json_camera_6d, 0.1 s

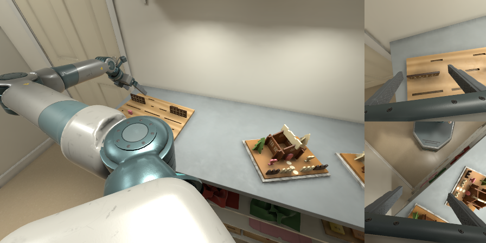R 522 163 273, 0 73 68, -36 -64 68, 128. L -288 -193 926, 26 26 93, 89 30 -33, 128. Base. Head 69 43. Camera 606, 0 -73 -68
{"right": {"position": [0.522, 0.163, 0.273], "rotation": [-0.934, 0.244, -0.261, -0.357, -0.638, 0.682], "gripper": 0.128}, "left": {"position": [-0.288, -0.193, 0.926], "rotation": [0.363, -0.919, 0.152, 0.894, 0.298, -0.334], "gripper": 0.128}, "base": [0.000, 0.000, 0.000], "head": [1.205, 0.751]}

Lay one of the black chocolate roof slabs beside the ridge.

{"right": {"position": [0.522, 0.164, 0.273], "rotation": [-0.934, 0.244, -0.260, -0.357, -0.639, 0.682], "gripper": 0.128}, "left": {"position": [-0.297, -0.189, 0.936], "rotation": [0.364, -0.919, 0.148, 0.895, 0.301, -0.329], "gripper": 0.128}, "base": [0.000, 0.000, 0.000], "head": [1.204, 0.750]}
